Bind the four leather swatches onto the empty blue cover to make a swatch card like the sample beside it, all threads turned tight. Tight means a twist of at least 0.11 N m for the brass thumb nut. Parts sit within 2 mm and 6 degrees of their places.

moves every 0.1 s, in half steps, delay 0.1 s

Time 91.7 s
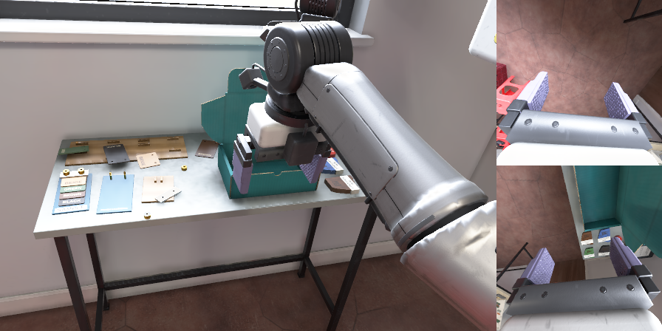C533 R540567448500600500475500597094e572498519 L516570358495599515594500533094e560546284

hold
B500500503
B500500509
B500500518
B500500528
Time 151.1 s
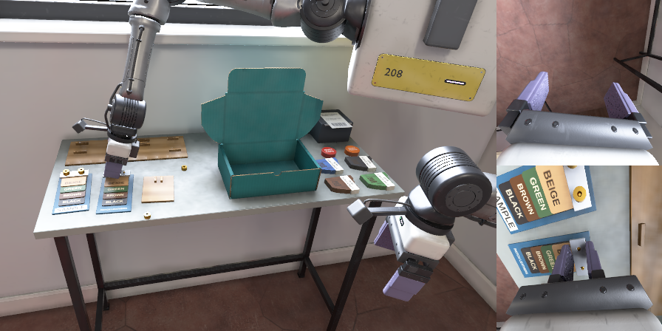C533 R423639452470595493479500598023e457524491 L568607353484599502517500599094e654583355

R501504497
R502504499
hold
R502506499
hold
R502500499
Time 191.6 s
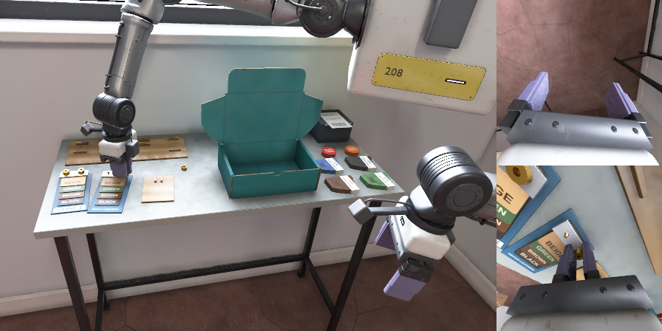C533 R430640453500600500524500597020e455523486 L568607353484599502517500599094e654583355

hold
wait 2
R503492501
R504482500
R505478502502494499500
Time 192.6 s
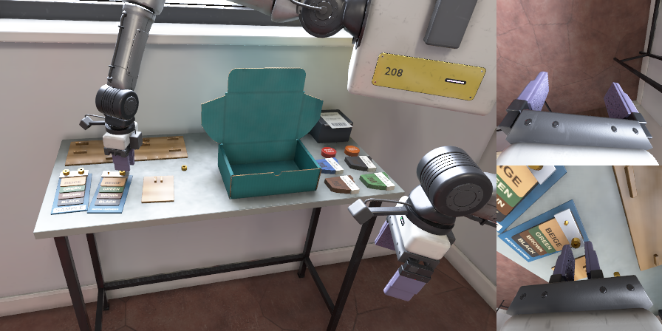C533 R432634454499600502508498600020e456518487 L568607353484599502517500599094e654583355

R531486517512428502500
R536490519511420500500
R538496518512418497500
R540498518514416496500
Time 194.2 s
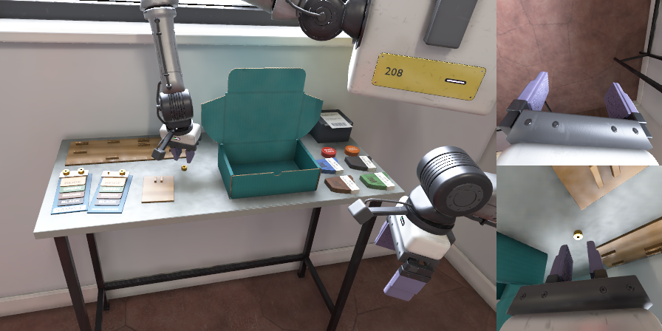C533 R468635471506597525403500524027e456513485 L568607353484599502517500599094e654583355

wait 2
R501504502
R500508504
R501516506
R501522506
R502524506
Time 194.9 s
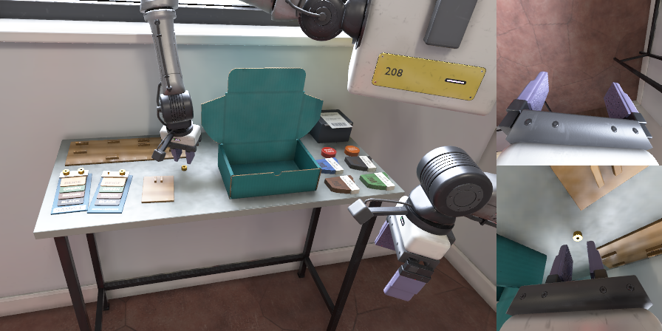C533 R468637472506597525403500524027e456515485 L568607353484599502517500599094e654583355

R502522506
R502520506
R500516504
R499510503
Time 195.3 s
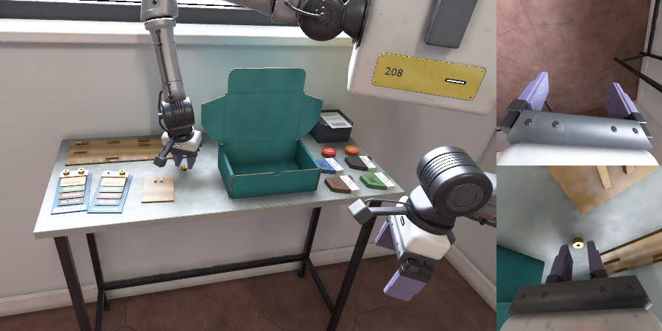C533 R469642473506597525403500524027e456519485 L568607353484599502517500599094e654583355

R501506502
hold
R500502500
R500500500499500498473
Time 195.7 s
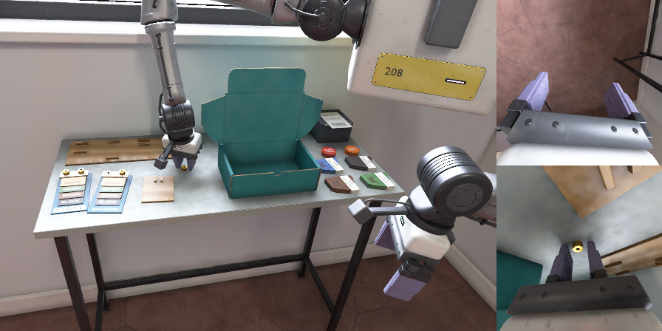C533 R469643474506597525403500524027e455521485 L568607353484599502517500599094e654583355

hold
hold
hold
hold
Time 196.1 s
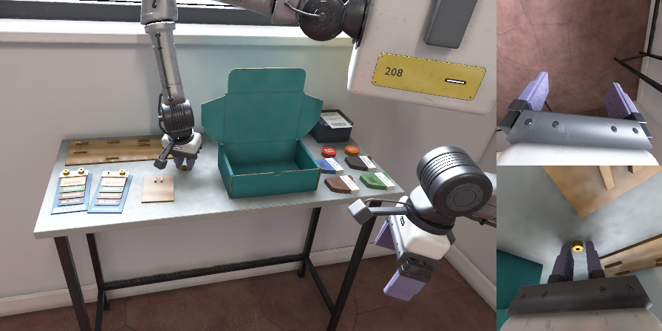C533 R469643474507597525403501524019e455521485 L568607353484599502517500599094e654583355

hold
hold
hold
R497496499499498503500
R494490496499494503500
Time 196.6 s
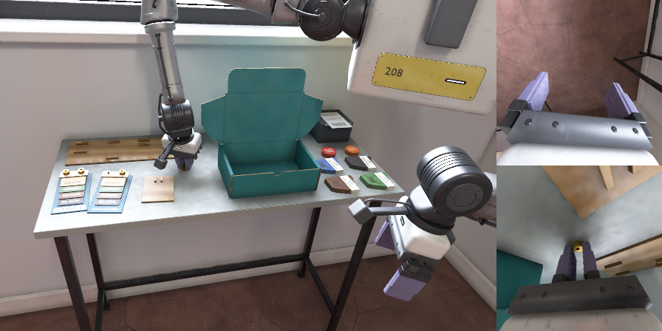C533 R469643474507597525403500524015e455521485 L568607353484599502517500599094e654583355

R483482490493486505500
R467474484489476511500
R444466476487460514500
R424462470487446516500
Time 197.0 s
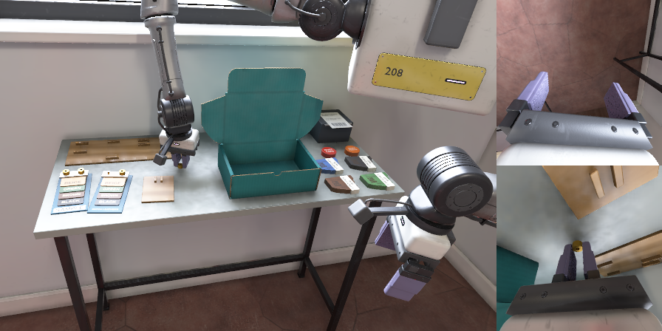C533 R465640472500598521401497514015e456517485 L568607353484599502517500599094e654583355

R406466464491434515500
R396472460497426512500
R393482459503426507500
R397490462512430503500e494502470
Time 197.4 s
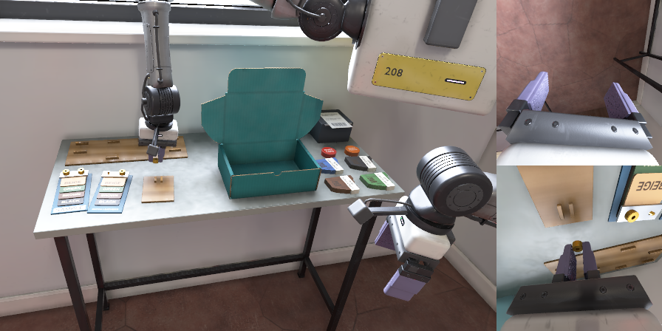C533 R443632463481598509409486462015e457509481 L568607353484599502517500599094e654583355

R403500466517434499500e490516467
R412510468519440494500e489534479
R431514475517450495500e491540493
R451516482514464496500e494538501
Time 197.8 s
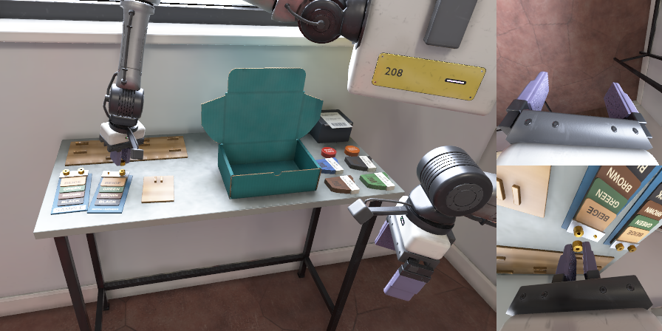C533 R423633456479597512435495424015e455515477 L568607353484599502517500599094e654583355

R472514490508478499500e496532506
R488510497504490498500e498520505
R496504500
hold
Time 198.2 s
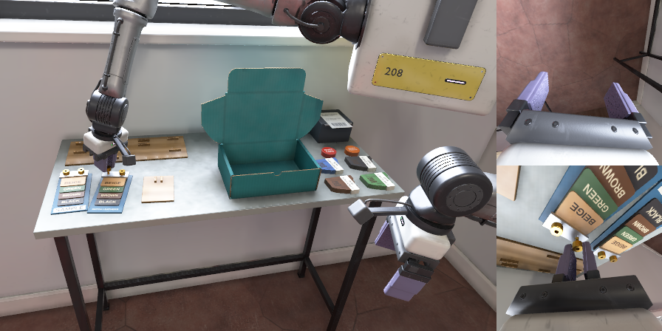C533 R418635454478597513446500416015e454519478 L568607353484599502517500599094e654583355

hold
R500504500
R500506500
R500508500
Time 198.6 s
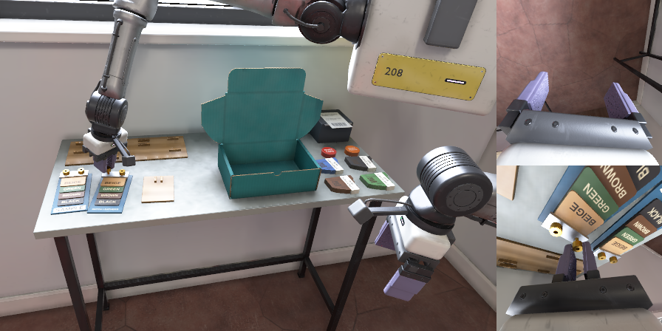C533 R418636454478597514447500415015e454520478 L568607353484599502517500599094e654583355

R500506500
R500506500
R500508500
hold
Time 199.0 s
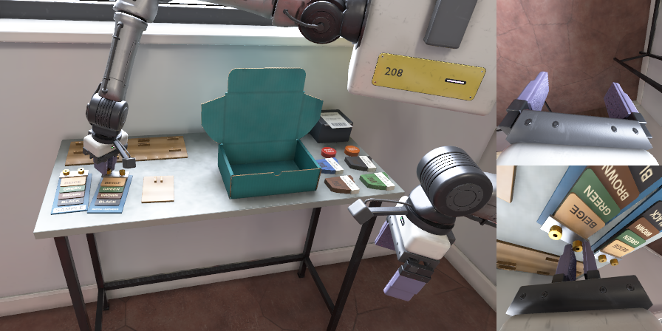C533 R418637454478597514447500415015e454521478 L568607353484599502517500599094e654583355

hold
hold
R502502499500498500510
R502500499500498500506
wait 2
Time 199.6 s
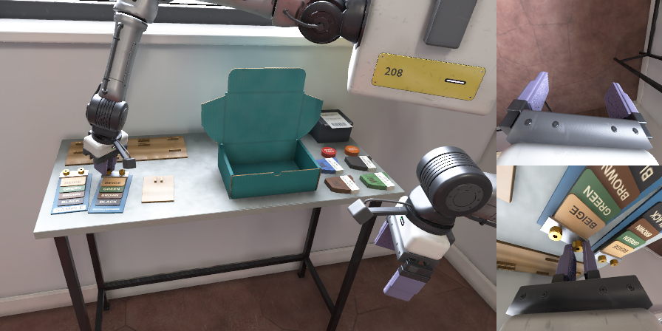C533 R418637454478597513447500415024e454521478 L568607353484599502517500599094e654583355

R502500499498500496500
R504500498497500493500
R506502498492500486500
R507502497488500481500
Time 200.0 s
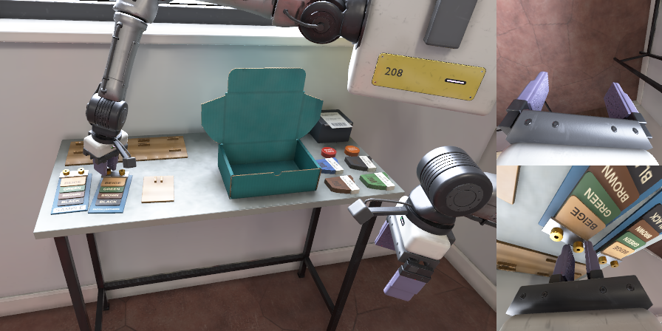C533 R419638454482598512447500415020e454521479 L568607353484599502517500599094e654583355

R508502494487500480500
R508502494487500480500
R508502494490500482500
R505502496493500490500
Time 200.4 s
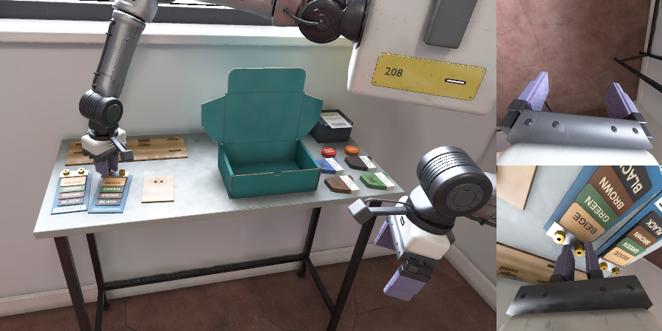C533 R420638453495600503447500415020e454522480 L568607353484599502517500599094e654583355

R501500497496500495500
hold
hold
hold
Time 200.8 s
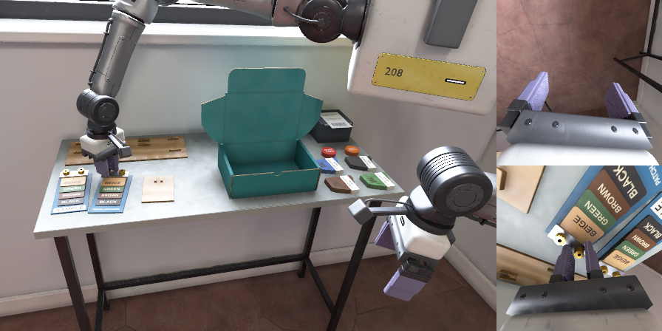C533 R421638452500600500447500415020e454523481 L568607353484599502517500599094e654583355

R501500502500456500500
R501500502500414500500
R502502499500396500500
R502502499500400500480
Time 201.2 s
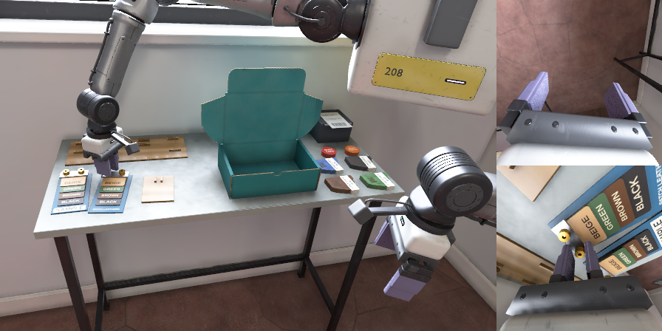C533 R421638453500600500485500401020e454524482 L568607353484599502517500599094e654583355

R500500500500438500500
R498500501500478500500
hold
hold
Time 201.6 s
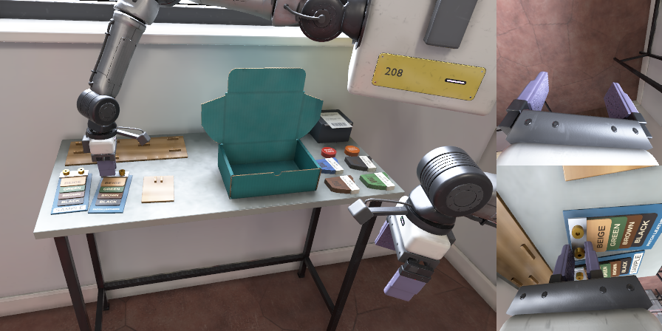C533 R421638453500600500523500403018e455524483 L568607353484599502517500599094e654583355

hold
R500500500500508500500
R500502500500548500500
R500504500500592500500
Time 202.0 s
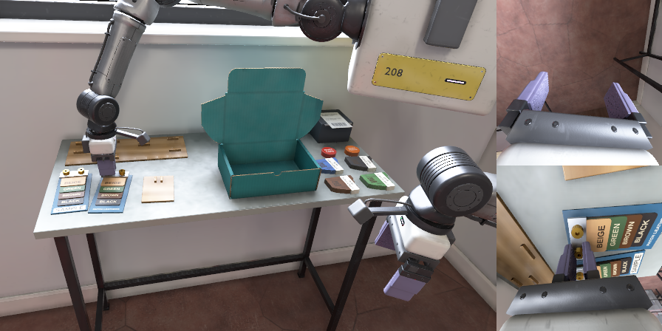C533 R421638453500600500516500401014e455524483 L568607353484599502517500599094e654583355

R500504500500612500500
R500504500500618500500
R500504500500618500500e497500488
R500504500500618500500
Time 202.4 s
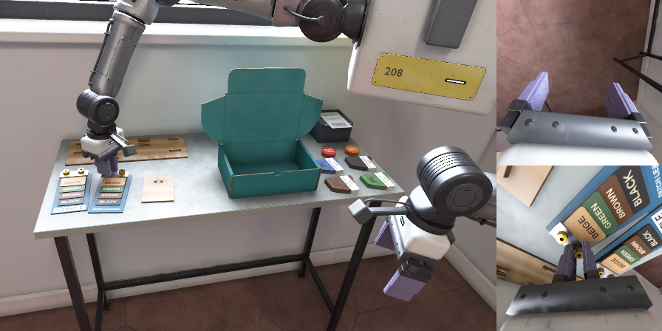C533 R421638453500600500448500414014e454524482 L568607353484599502517500599094e654583355

R502504499502620499500
R503504501500618500500
R503504501500618500500
R503504501500618500500
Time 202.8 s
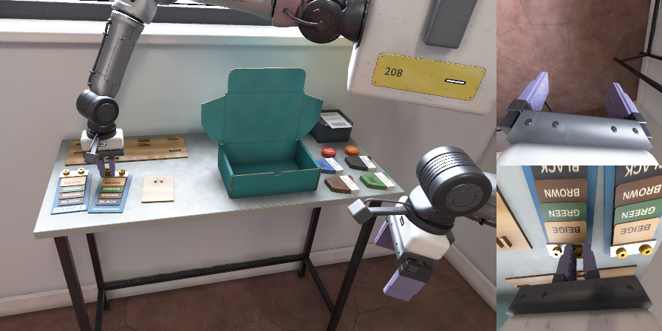C533 R421638452500600500400500495014e454523480 L568607353484599502517500599094e654583355

R503504501500620500500e497496484
R503504501500618500500
R503504501500618500500 L502500499
R503504501500620500500
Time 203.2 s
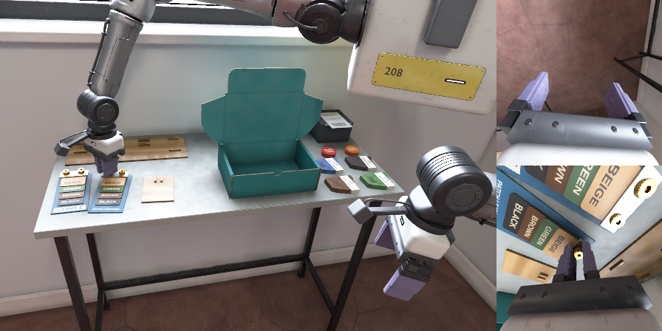C533 R420638453499600500432500573014e454521476 L568607353484599502517500599094e654583355

R503504501500618500500e498496479
R502504499500618500500
R502504499500618500500e499492472
R502504499500618500500
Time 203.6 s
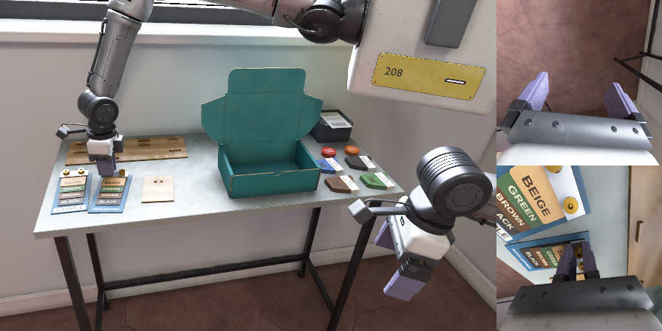C533 R420638453500600500501500600014e453520473 L568607353484599502517500599094e654583355

R502504499500616500500
R502504499500614500500e500498485
R502502499500612500500e499500494
R503502501500612500500e500500500
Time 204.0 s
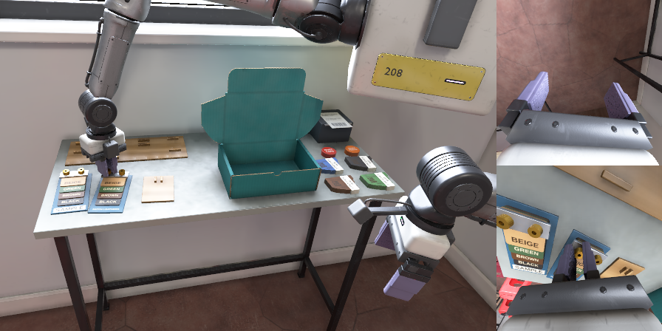C533 R420638453500600501576500565014e453519468 L568607353484599502517500599094e654583355

R502502499498612501500e500502504
R502502499500610500500e501500502
R502502499500580500500
R502502499500536500510
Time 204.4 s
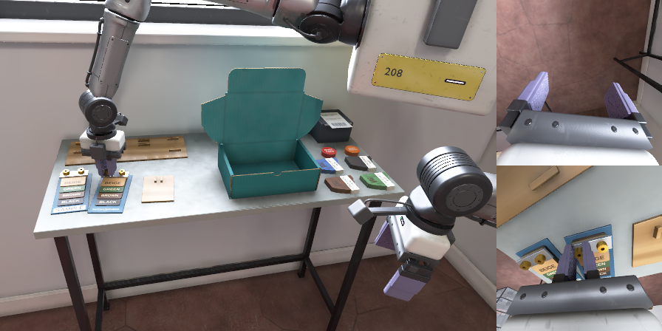C533 R421639453500600500599500489014e453519468 L568607353484599502517500599094e654583355

R500502500500508500506
R500500500e500502511
hold
R500498500
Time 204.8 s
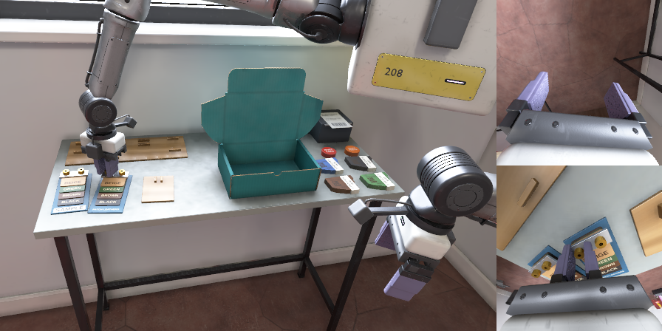C533 R421639452500600500596500472022e453519469 L568607353484599502517500599094e654583355

R500498500
hold
hold
hold
hold
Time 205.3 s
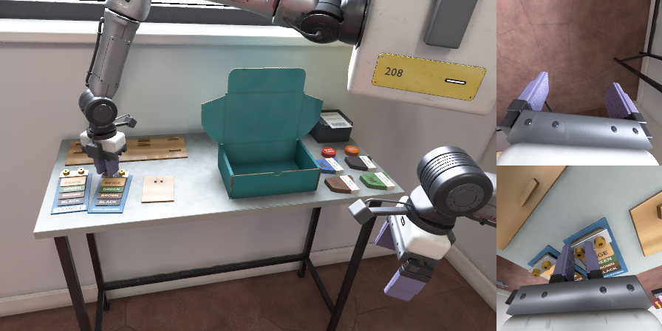C533 R421638453500600500596500473020e453519469 L568607353484599502517500599094e654583355

R499500498500492500500
R499500498500452500500
R500500500500410500500
R501500502500390500500
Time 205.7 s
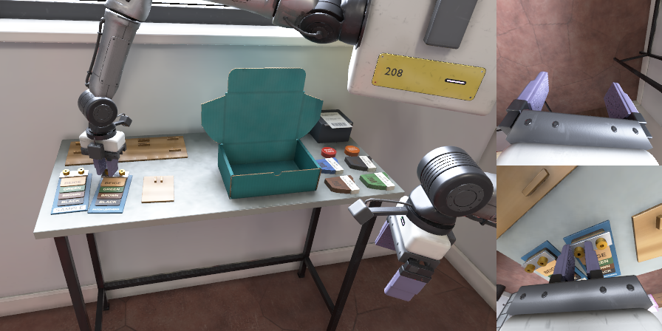C533 R421638452500600500600500496020e453519470 L568607353484599502517500599094e654583355

R501502502500386500500
R500502500500386500500
R500500500500386500500
R500500500500386500500
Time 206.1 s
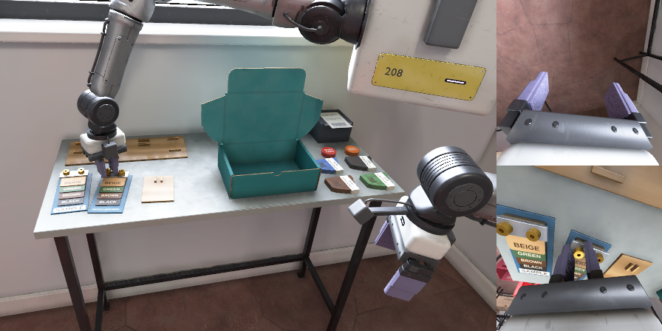C533 R421638452500600500562500579020e454522477 L568607353484599502517500599094e654583355

R500500500500386500500
R500500500500386500500
R500500500500386500500e501504506
R500500500502386499500
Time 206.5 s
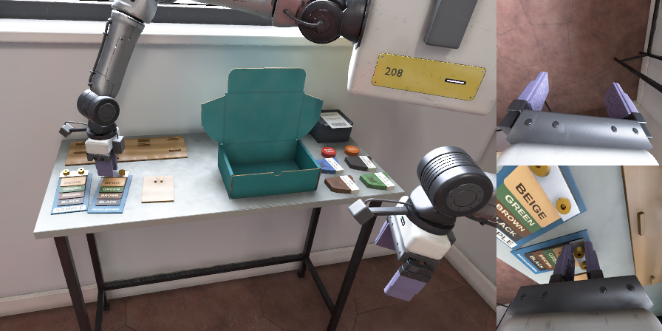C533 R421638452500600500492500600020e454522480 L568607353484599502517500599094e654583355

R500500500502386499500
R500500500500386500500
R500500500500386500500
R500500500500386500500
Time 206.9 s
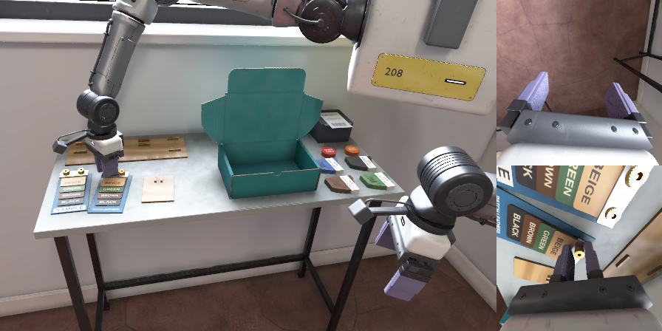C533 R421638452500600500414500552020e454523481 L568607353484599502517500599094e654583355

R500500500500386500500
R500500500500386500500
R500500500500386500500
R500500500500386500500
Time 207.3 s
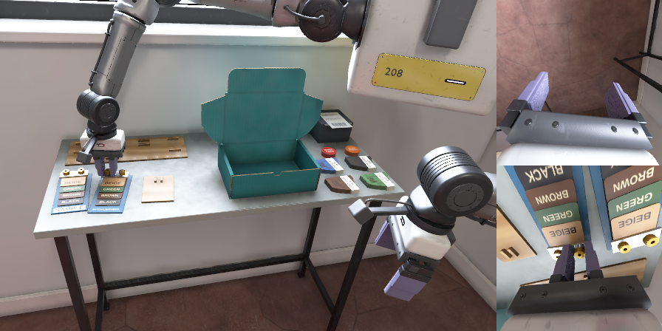C533 R421638452500600500405500470020e455524483 L568607353484599502517500599094e654583355

R500500500500386500500
R500500500502384499500
R498500501500386500500
R500500500500386500500
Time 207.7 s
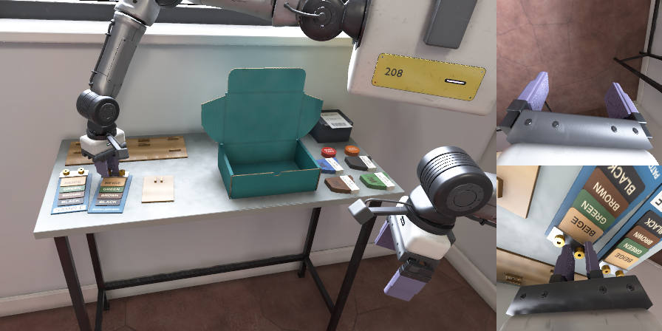C533 R421638452500600500459500409020e455525484 L568607353484599502517500599094e654583355

R501500502500386500500
R500500500500386500500
R500500500500394500480
R500500500500432500500
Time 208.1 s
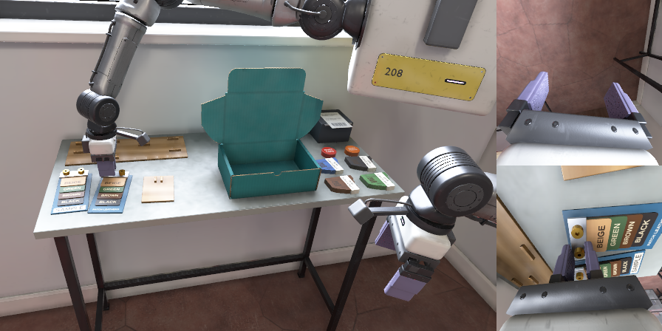C533 R421638452500600500539500408020e455525485 L568607353484599502517500599094e654583355

hold
hold
R500500500500500500500
hold
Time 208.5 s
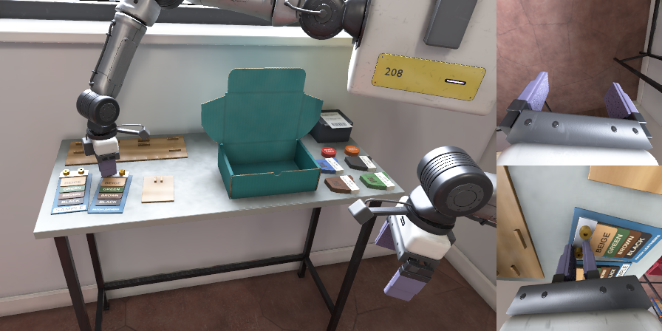C533 R421638452500600500549500413014e455525485 L568607353484599502517500599094e654583355

R500500500500508500500
R500502500500548500500
R500504500500588500500
R500506500500610500500
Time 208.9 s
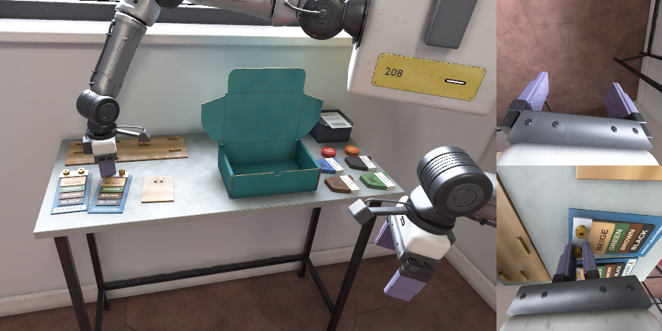C533 R421638452500600500518500402014e455525484 L568607353484599502517500599094e654583355

R500506500500614500500
R500506500500614500500
R500506500500616500500e498500490
R501504502500616500500
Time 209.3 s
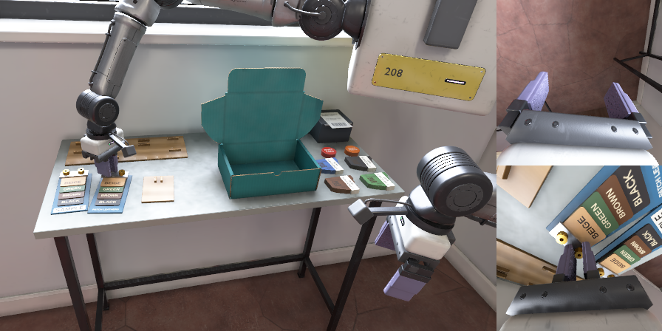C533 R421638452500600500439500421014e455525483 L568607353484599502517500599094e654583355

R501504502500614500500
R501504502500614500500
R501504502500616500500
R501504502500616500500
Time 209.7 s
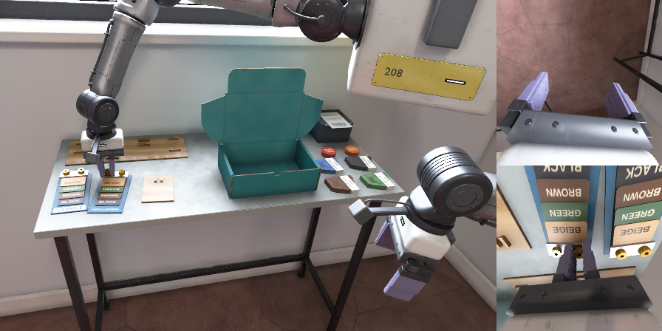C533 R420638452500600500400500493014e454524482 L568607353484599502517500599094e654583355

R503504501500614500500
R503504501500614500500
R503504501500616500500
R503504501500614500500
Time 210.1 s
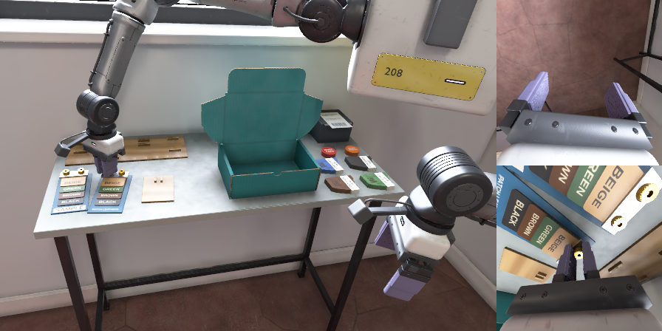C533 R420639452499600500428500570014e454524481 L568607353484599502517500599094e654583355

R503504501500614500500
R503504501499616498500
R503504501499616498500
R503504501500614500500e498494486
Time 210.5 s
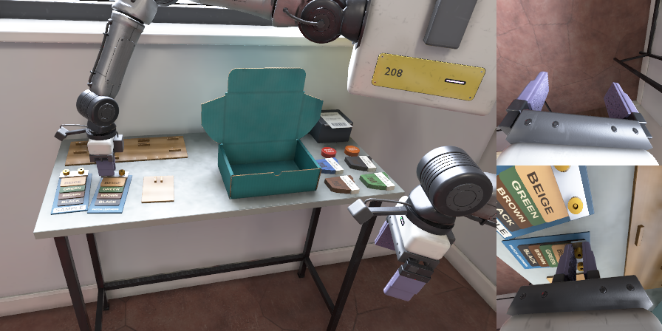C533 R420639452500600500505500600014e454523480 L568607353484599502517500599094e654583355

R503504501500614500500
R502504499500616500500
R502504499500614500500
R502504499500614500500
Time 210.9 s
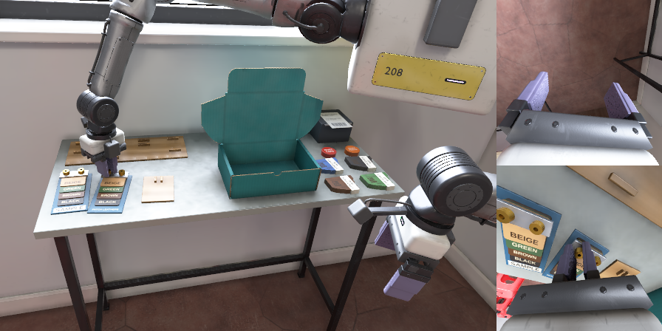C533 R420639452500600500578500563014e454522477 L568607353484599502517500599094e654583355

R502504499500614500500
R502504499500616500500e499492477
R502504499500608500500
R502504499500568500500
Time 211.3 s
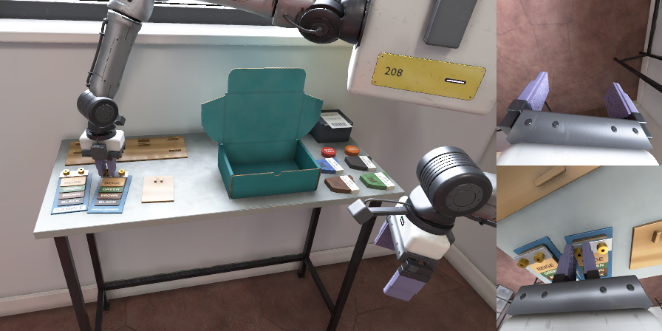C533 R420639452500600500600500495014e453521474 L568607353484599502517500599094e654583355

R502504499500526500510
R502502499500504500506
R502500499
hold
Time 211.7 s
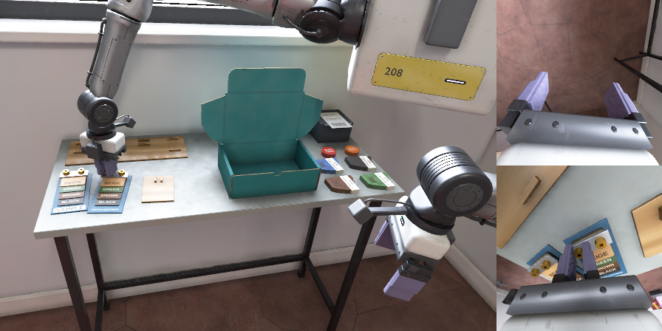C533 R421639452500600500597500475016e453520472 L568607353484599502517500599094e654583355

hold
hold
hold
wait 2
R498500501498492501500
